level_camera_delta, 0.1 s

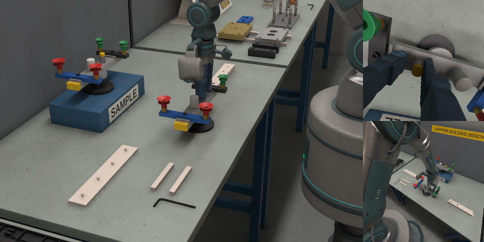R 51 651 1399, -2 100 -1, -37 -1 -93, 28. Base. Camera 744, -1 47 88, 100 1 0

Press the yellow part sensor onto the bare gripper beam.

R499499498500500500500 B500500500
